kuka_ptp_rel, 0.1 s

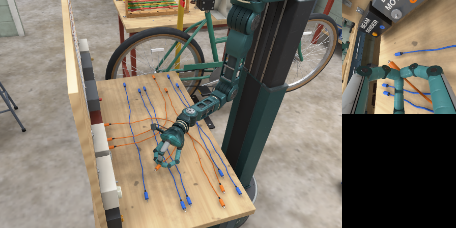R joints -22 -4 99 90 -15 89, 522 238 76, 67 48 -57, -44 -36 -82, 1, tips 0 -6 134, 9 5 138, -9 5 138. Torso joints 727. Base. Camera 796 858 938, -33 -67 -66, -91 41 5

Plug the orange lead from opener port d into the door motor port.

PTP_REL {A1 -0.77, A2 1.24, A3 -1.40, A4 4.47, A5 4.59, A6 -4.41}
GRIP(0.0)
SET_thumb({thumb_x 0.0, thumb_y 1.1, thumb_z -0.8})
SET_index({index_x -1.0, index_y -1.0, index_z -0.9})
SET_middle({middle_x 1.0, middle_y 0.0, middle_z -0.9})
